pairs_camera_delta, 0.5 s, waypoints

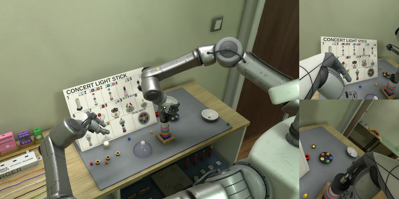R 81 83 1305, -3 81 58, 82 -31 48, 24, tips 15 30 133, 26 75 135, 7 65 132, -11 46 60. L -176 112 1092, 60 39 69, 46 53 -71, 13, tips 15 -30 134, 16 -71 135, 7 -47 80, -11 -43 71. Base. Camera 986, 3 -81 -59

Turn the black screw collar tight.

R: position x=+0 y=+0 z=+0 rotation rx=+0.1 ry=+0.7 rz=+0.5 grip=-16 thumb thumb_x=-1 thumb_y=+16 thumb_z=-4 index index_x=-2 index_y=-14 index_z=-3 middle middle_x=+0 middle_y=-2 middle_z=+0 ring ring_x=+0 ring_y=+0 ring_z=+0 | L: position x=+0 y=+0 z=+0 rotation rx=+0.0 ry=-0.4 rz=+0.0 grip=-1 thumb thumb_x=+0 thumb_y=+0 thumb_z=+0 index index_x=+0 index_y=+1 index_z=+0 middle middle_x=+0 middle_y=+0 middle_z=+0 ring ring_x=+0 ring_y=+0 ring_z=+0 | base forward=+1 left=+0 turn_left=+0.0
